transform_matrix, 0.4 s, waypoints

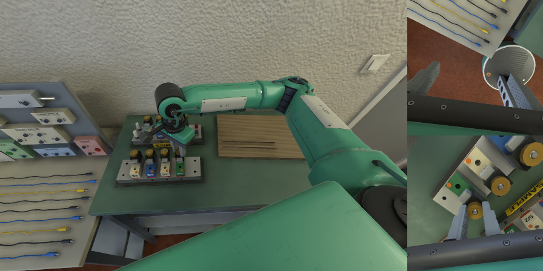R 459 -56 114, 0 1 -100, 82 57 0, 23. L 382 449 289, 0 0 -100, 0 -100 0, 110. Base. Head -20 49. Camera 127 -24 562, 62 -23 -75, -34 -94 0
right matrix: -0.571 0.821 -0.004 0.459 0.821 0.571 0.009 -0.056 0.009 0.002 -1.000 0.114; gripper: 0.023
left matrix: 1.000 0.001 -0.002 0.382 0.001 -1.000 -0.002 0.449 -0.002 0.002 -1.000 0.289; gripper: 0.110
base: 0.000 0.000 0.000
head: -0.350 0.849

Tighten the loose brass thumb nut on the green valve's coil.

right matrix: -0.671 0.741 -0.013 0.460 0.741 0.671 -0.001 -0.057 0.008 -0.010 -1.000 0.115; gripper: 0.034
left matrix: 1.000 0.001 -0.001 0.382 0.001 -1.000 -0.001 0.449 -0.001 0.001 -1.000 0.290
